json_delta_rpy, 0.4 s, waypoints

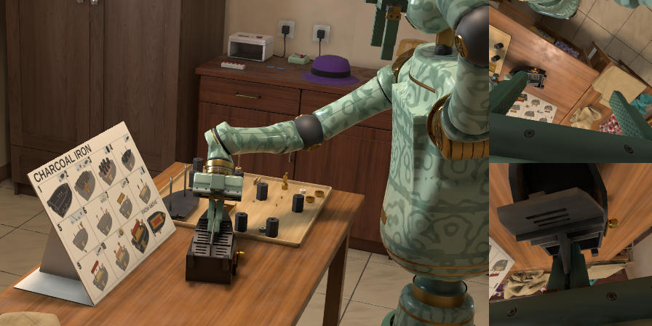R 537 37 881, 4 62 -79, -100 4 -2, 3. L 243 228 1352, 5 -1 -100, -1 100 -1, 110. Base. Camera 500 1714 1635, -1 -94 -33, -100 -1 6

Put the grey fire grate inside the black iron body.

{"right": {"position": {"x": 0.6, "y": 0.4, "z": 17.0}, "rotation": {"roll": 0.2, "pitch": -0.9, "yaw": -2.4}, "grip": 0.00}, "left": {"position": {"x": -0.3, "y": -0.1, "z": 0.6}}, "base": {"forward": 0.2, "left": 0.2, "turn_left": 0.0}}
